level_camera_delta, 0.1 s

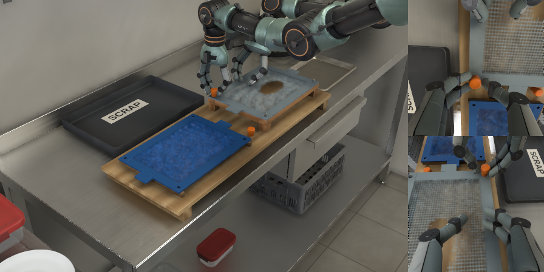R 118 704 1381, -40 81 -42, -76 -4 65, 26, tips 0 -23 145, 12 22 147, -12 18 146. L 26 703 1310, 0 100 0, 76 0 -65, 17, tips 0 18 145, 12 -16 147, -12 -16 147. Base. Camera 1715, 0 55 83, 100 1 0

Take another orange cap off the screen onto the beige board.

R505519496498499496511t500500500i500500500m500522506 L498501501500500500494t500496499i500507499m500504498 B500500500
